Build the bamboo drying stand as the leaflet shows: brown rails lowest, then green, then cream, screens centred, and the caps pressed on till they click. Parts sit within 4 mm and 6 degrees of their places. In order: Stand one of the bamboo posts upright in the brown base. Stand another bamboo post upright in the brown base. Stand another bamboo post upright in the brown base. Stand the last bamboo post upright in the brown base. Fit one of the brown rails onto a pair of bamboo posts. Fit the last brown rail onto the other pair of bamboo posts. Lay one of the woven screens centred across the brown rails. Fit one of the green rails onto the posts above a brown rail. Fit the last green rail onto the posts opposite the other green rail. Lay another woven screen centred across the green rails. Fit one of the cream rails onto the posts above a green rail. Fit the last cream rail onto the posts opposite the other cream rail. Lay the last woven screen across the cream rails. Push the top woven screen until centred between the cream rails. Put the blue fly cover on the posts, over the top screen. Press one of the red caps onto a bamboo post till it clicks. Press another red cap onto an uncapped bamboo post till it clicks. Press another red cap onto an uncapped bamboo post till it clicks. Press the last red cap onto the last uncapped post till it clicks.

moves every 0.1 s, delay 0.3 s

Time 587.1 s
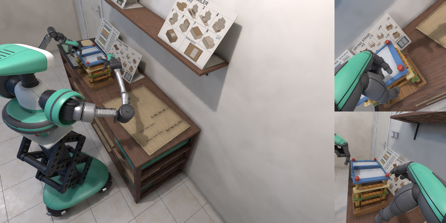C547 R414702546447577536503459591096t515488623i521606624m504606625r487607622l472604602e466710434 L353708577503600503420504440020t515478624i515429625m506457574r490460566l478461559e281719526

hold
hold
hold
hold
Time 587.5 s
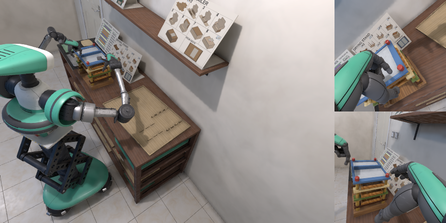C547 R414702546447577536503459591096t515488623i521606624m504606625r487607622l472604602e466710434 L353708577503600503420504440020t515478624i515429625m506457574r490460566l478461559e281719526

hold
hold
hold
hold
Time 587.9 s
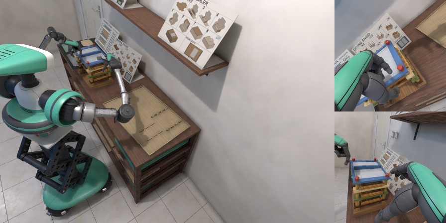C547 R414702546447577536503459591096t515488623i521606624m504606625r487607622l472604602e466710434 L353708577503600503420504440020t515478624i515429625m506457574r490460566l478461559e281719526

done
